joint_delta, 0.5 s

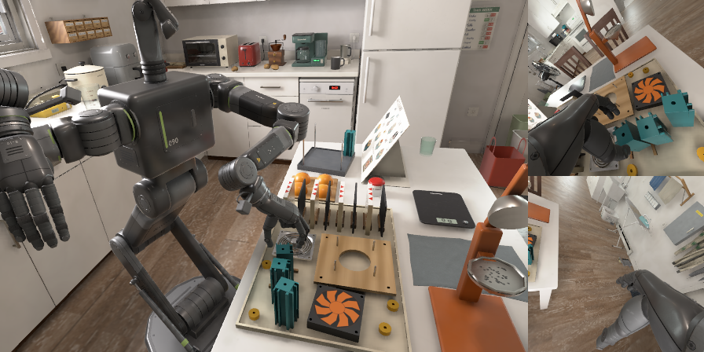R joints 90 107 -49 129 90 -93 41, 276 -457 1159, 0 0 -100, 94 -35 0, 96, tips 15 -12 123, 21 106 124, 4 106 125, -13 107 122, -28 104 102. L joints 82 -1 -94 86 49 -105 120, 464 -60 905, 0 0 -100, -83 -56 0, 58, tips 15 -10 125, 24 -83 125, 6 -83 125, -10 -40 66, -22 -39 59. Torso joints 305. Base. Camera 818 -611 1452, -52 71 -47, 82 57 -6

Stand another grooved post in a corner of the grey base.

L484502488502486511504501t500500500i500500500m500500500r500500500l500500500 B500500500
